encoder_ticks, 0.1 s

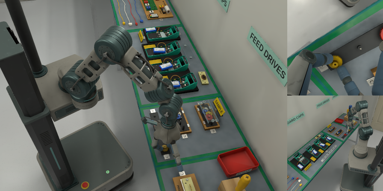R joints 98 -40 29 111 0 40 -49, 230 -479 26, 0 0 -100, 99 -16 0, 19, tips 0 -19 158, 124 0 138, 0 19 158, -124 0 139. Torso joints 564. Base. Camera -207 -929 1021, 39 55 -74, 82 -57 1
3162,1597,2377,3312,2050,2505,1489,19,0,-19,158,124,0,138,0,19,158,-124,0,139,564,0,0,2048

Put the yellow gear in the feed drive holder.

3162,1597,2377,3312,2050,2505,1489,9,0,-13,158,124,0,138,0,13,158,-123,0,138,564,0,0,2048
